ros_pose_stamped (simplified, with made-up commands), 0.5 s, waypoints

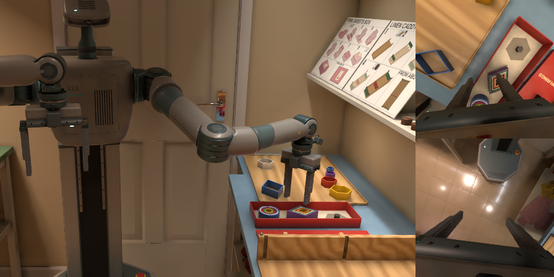R 510 -115 274, 0 0 -100, 0 100 0, 128. L 427 663 62, 0 1 -100, 90 44 0, 69. Base. Camera 1619 -95 694, -90 32 -30, 32 95 4
right_pose: {position: {x: 0.5098, y: -0.1146, z: 0.2743}, orientation: {x: 0.000, y: -1.000, z: 0.000, w: 0.001}}
right_gripper: {position: 0.1280}
left_pose: {position: {x: 0.4273, y: 0.6634, z: 0.0620}, orientation: {x: -0.530, y: -0.848, z: -0.003, w: 0.002}}
left_gripper: {position: 0.0691}
base: {forward: 0.0000, left: 0.0000, turn_left: 0.000}

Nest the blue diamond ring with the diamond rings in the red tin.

right_pose: {position: {x: 0.5098, y: -0.1146, z: 0.2741}, orientation: {x: 0.000, y: -1.000, z: 0.000, w: 0.001}}
left_pose: {position: {x: 0.2913, y: 0.6602, z: 0.0593}, orientation: {x: -0.400, y: -0.917, z: 0.000, w: -0.001}}
left_gripper: {position: 0.0921}
